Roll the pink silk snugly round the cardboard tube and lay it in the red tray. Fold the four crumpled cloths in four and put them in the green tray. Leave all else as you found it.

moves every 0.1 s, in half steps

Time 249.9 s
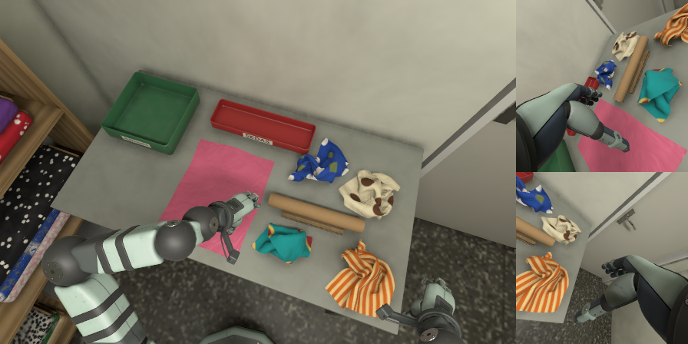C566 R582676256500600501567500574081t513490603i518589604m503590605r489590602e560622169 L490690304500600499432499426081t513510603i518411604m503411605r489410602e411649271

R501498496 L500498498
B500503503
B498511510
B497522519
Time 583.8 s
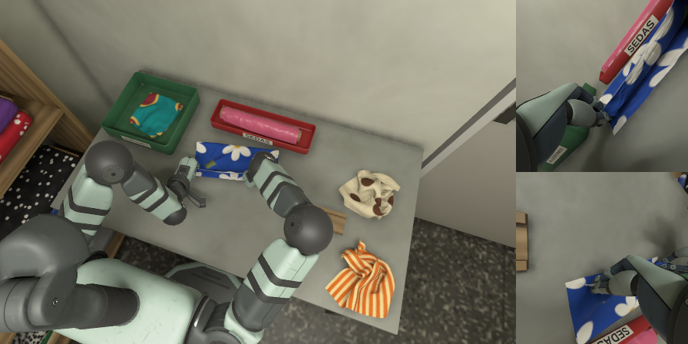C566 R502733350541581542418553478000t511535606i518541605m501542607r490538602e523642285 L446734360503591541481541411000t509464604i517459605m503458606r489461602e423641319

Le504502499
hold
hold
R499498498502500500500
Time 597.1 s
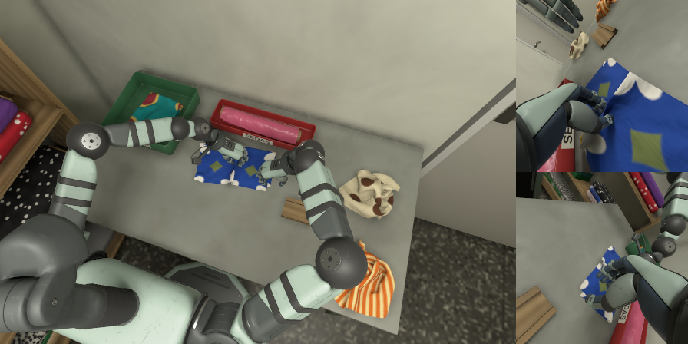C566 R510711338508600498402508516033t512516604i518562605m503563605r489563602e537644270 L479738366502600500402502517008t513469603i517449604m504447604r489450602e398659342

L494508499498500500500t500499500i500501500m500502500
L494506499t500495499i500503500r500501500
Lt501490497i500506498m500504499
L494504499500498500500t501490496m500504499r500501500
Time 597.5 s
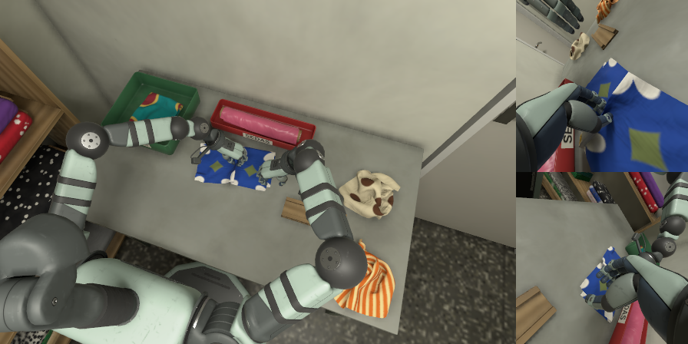C566 R510711338508600498402508516033t512516604i518562605m503563605r489563602e537644270 L479738366503600499402503517003t514466602i517451604m504449604r489451602e397659342

Lt501491497i500506498m500504499r500502500
L496504499500500498500
hold
Lt501492497i499506498m500503499r500501500
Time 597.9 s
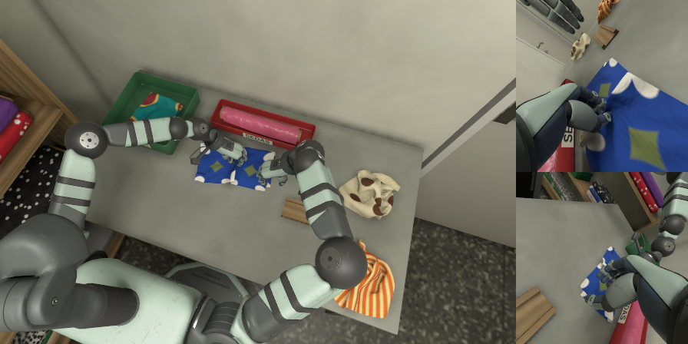C566 R510711338508600498402508516033t512516604i518562605m503563605r489563602e537644270 L479738366504600499402504517001t514465602i517452604m503450604r489453602e397659342

Lm500504499
Lt501491497r500501500
Li500507498
Lr500501500
Lm500504499
Lt501490496r500501500
Li500508498
Lr500501500
L496504499m500504498
L496498499t501489496m500505498r500501500
L496488499i499508497r500501500
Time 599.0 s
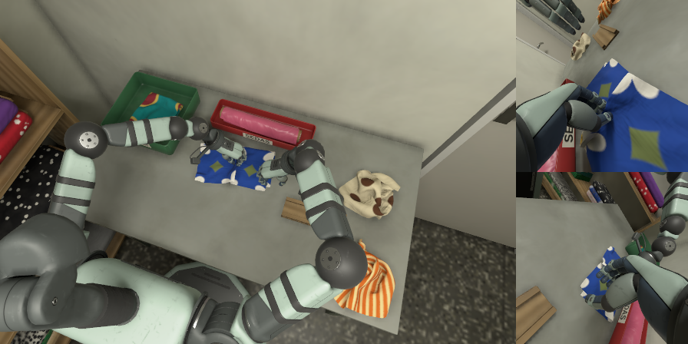C566 R510711338508600498402508516033t512516604i518562605m503563605r489563602e537644270 L479737366504600499402504517000t514465603i518453605m503451604r489455602e397659342

L497476497r500501500
L497466497r500501500
L497464497i500509497
L499464498
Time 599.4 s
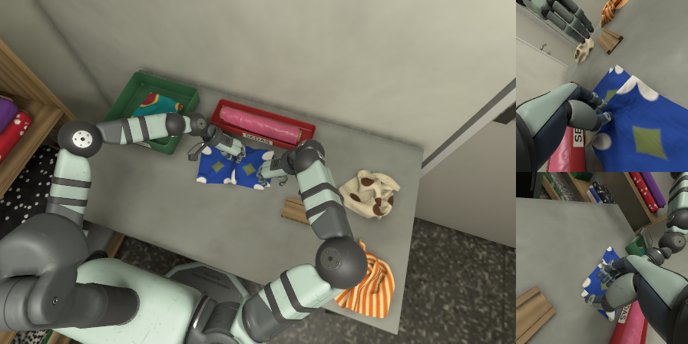C566 R510711338508600498402508516033t512516604i518562605m503563605r489563602e537644270 L478730366504600499402504517000t513465603i517452605m503452604r489456602e395655341

L499466498
L497466497m501504499r500501500
L497468497t501488495
L497472497
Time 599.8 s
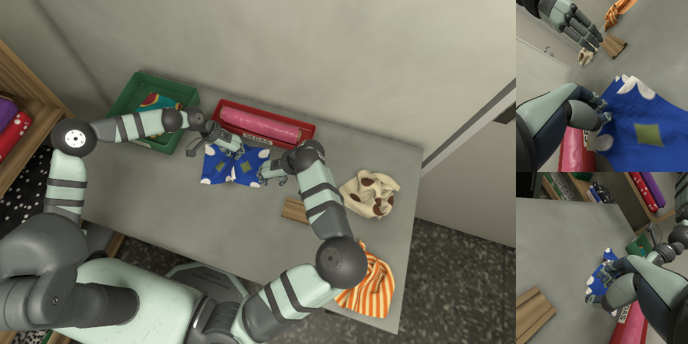C566 R510711338508600498402508516033t512516604i518562605m503563605r489563602e537644270 L478724366504600499402504517000t514465603i518453605m504453605r489457602e394651339

L497478497
L499486498
L498492500
Lm500504498
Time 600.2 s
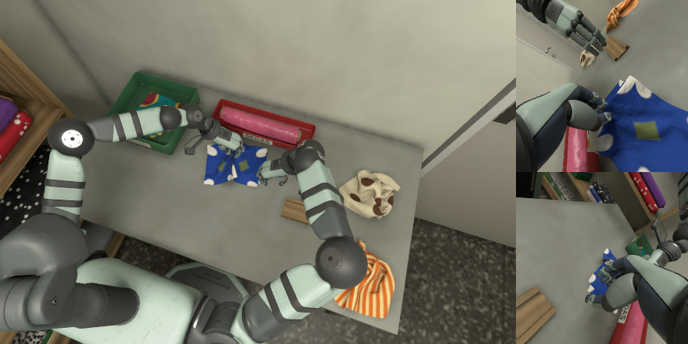C566 R510711338508600498402508516033t512516604i518562605m503563605r489563602e537644270 L478721366504600499402504517000t514465603i518453605m504453605r489457602e394649338

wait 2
L499500498
L499502498
L499510498
L499514498
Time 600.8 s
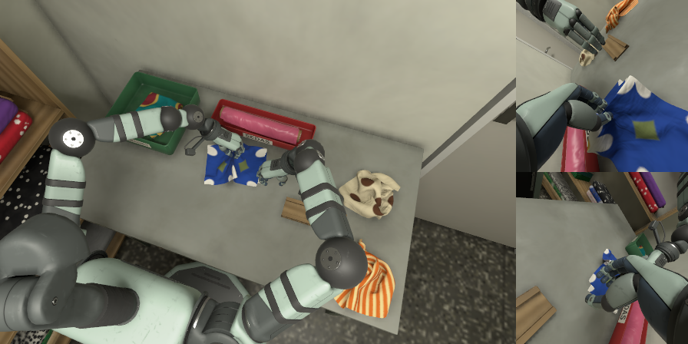C566 R510711338508600498402508516033t512516604i518562605m503563605r489563602e537644270 L478722366504600499402504517000t514465603i518453605m504453605r489457602e394650339

L500510498
hold
L498498500
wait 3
L499500498t501490496i499508497m500503499
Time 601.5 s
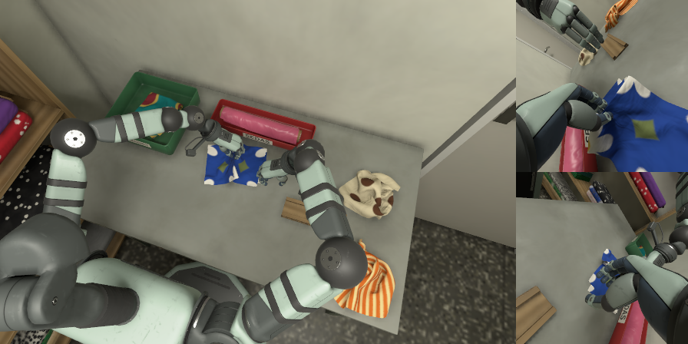C566 R510711338508600498402508516033t512516604i518562605m503563605r489563602e537644270 L478723366504600499402504517000t514465603i518453605m504453605r489457602e394651339

L499502498t500497499i500503499m500501500r500496500
L498504500t499506501i500497500m500496500r500494500
L498506500i500498500m500497500r500493500
L499508498t499510501i500494500m500494500r500493500
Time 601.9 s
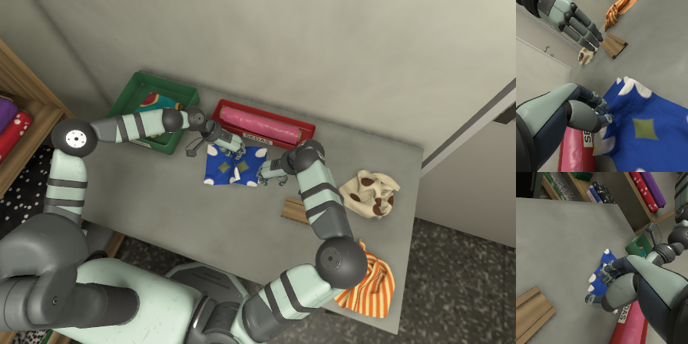C566 R510711338508600498402508516033t512516604i518562605m503563605r489563602e537644270 L478724366504600499402504517005t513469604i518451605m504450605r489452602e394651339

L499512498500500502500t500505501i500497500m500498500r500496500
L499514498t500504500i500497500m500497500r500496500
L499514498501500502500t500502500
L498508500
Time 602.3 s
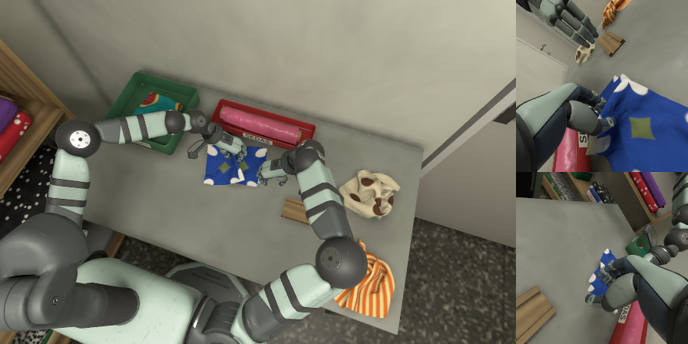C566 R510711338508600498402508516033t512516604i518562605m503563605r489563602e537644270 L478728366502600499401502517016t513475604i518447605m503446605r489446602e396652340

hold
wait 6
Lt500497500i500502500m500503500r500503500
Li500501500m500501500r500505500
Lt501492498i500504499m500502500r500505500
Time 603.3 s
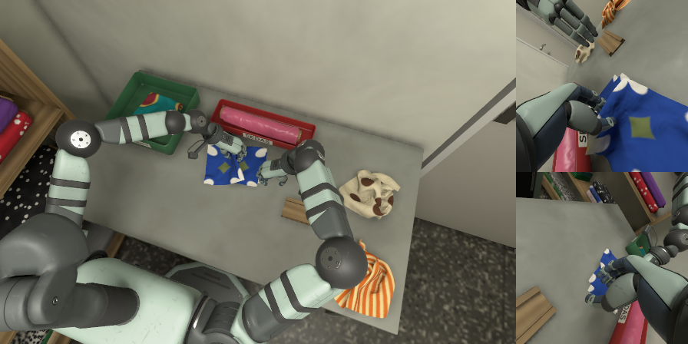C566 R510711338508600498402508516033t512516604i518562605m503563605r489563602e537644270 L478728366502600500401502517013t513473604i518448605m503448605r489448602e396652340

Lt500499500i500501500r500501500
Lt500497500i500502500r500502500
Lt500493498i500504499m500502499r500502500
Lt501488496i500507498m500504499r500503500
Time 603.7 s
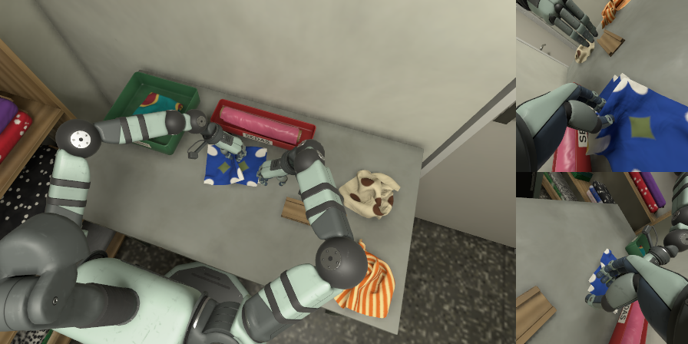C566 R510711338508600498402508516033t512516604i518562605m503563605r489563602e537644270 L478728366502600500401502517006t513468603i518451605m504449605r489451602e396652340

Lt501492497r500503500
Lt501492497i499505498m500503499
Lt501491496i499506498m500503499
Lt501490496m500503499r500501500
Li500507498
Lm500503499r500501500
Lm500504499
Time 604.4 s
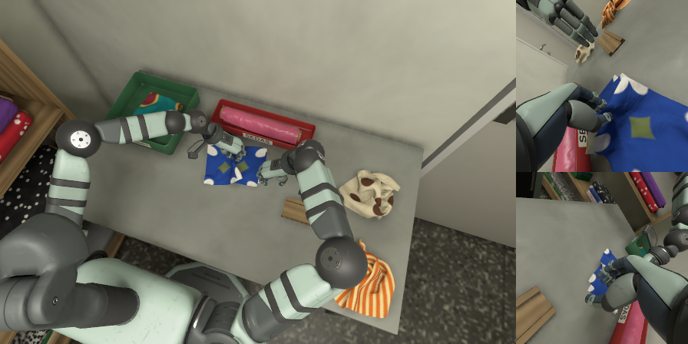C566 R510711338508600498402508516033t512516604i518562605m503563605r489563602e537644270 L478728366502600500401502517000t513465602i518453605m503452604r489455602e396652340

Lt501489496r500501500
Li499507497
Lr500501500
Li500508497
hold
Lt501488495
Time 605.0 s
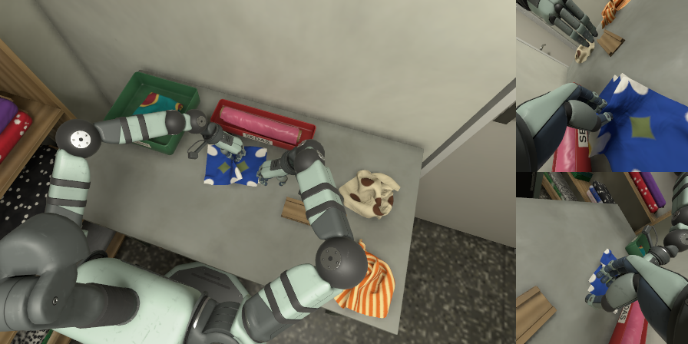C566 R510711338508600498402508516033t512516604i518562605m503563605r489563602e537644270 L478728366502600500401502517000t513465603i518453605m503452605r489456602e396652340

Lm501504498
L497492497
L497484497
L497474497
L497464497
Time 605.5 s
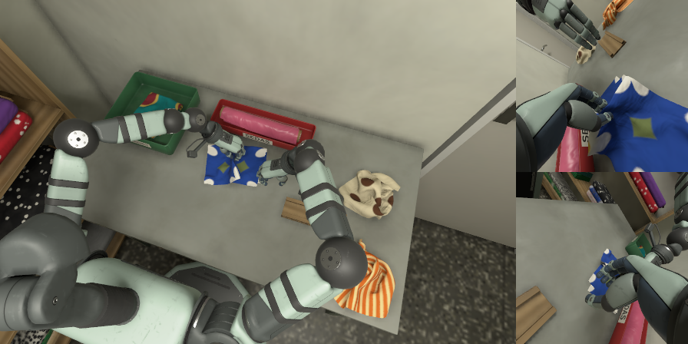C566 R510711338508600498402508516033t512516604i518562605m503563605r489563602e537644270 L478725366502600500401502517000t514465603i518453605m504452605r489456602e395651339

L495458497
L495456497
L495458495
L497458495
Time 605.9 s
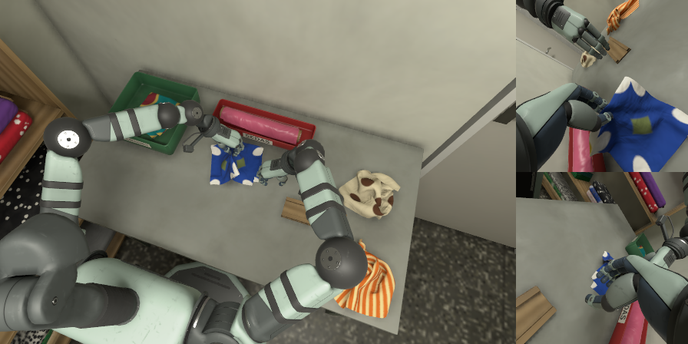C566 R510711338508600498402508516033t512516604i518562605m503563605r489563602e537644270 L478715365502600500401502517000t514465603i518453605m504452605r489456602e394646337

L497460497
L497464497
L495468497
L497478497
